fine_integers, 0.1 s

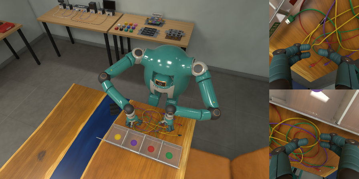R 436 -120 799, -6 13 -99, 37 -92 -14, 28, tips 0 -23 129, 12 22 131, -12 22 131. L 372 125 821, 1 1 -100, -69 -72 -1, 17, tips 0 18 129, 12 -16 131, -12 -16 131. Base. Camera 1056 182 2017, -60 -28 -75, -37 93 -4
43565,-11993,79922,-29524,-5686,515,2774,0,-2317,12935,1151,2168,13081,-1152,2168,13076,37224,12549,82098,-29063,11711,-69,1675,0,1764,12907,1151,-1621,13074,-1151,-1622,13074,0,0,0

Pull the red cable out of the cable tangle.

43562,-11590,79419,-29112,-6065,577,2773,0,-2308,12937,1152,2180,13073,-1151,2180,13067,36973,11440,82141,-26640,16525,-99,1694,0,1756,12908,1151,-1610,13081,-1152,-1610,13081,3,11,0
